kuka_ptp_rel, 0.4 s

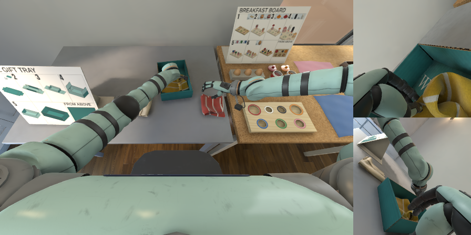R joints 81 71 -111 109 67 15 4, 459 -160 922, 20 36 -91, 46 79 41, 47, tips 13 9 105, 18 69 106, 3 69 106. L joints 59 0 -35 37 8 -54 71, 665 19 833, 21 1 -98, -98 -5 -21, 0, tips 13 -35 103, 17 -47 105, 3 -46 104. Torso joints 296. Base. Head 0 60. Camera 96 -2 1403, 43 0 -90, 0 -100 0

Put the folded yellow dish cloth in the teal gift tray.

L: PTP_REL {A1 -0.31, A2 0.19, A3 0.24, A4 1.10, A5 0.24, A6 -0.87, A7 -0.11}
L: GRIP(37.9)
L: SET_thumb({thumb_x -2.4, thumb_y 36.7, thumb_z 9.7})
L: SET_index({index_x 1.0, index_y -28.4, index_z 6.1})
L: SET_middle({middle_x 0.0, middle_y -19.9, middle_z 3.0})
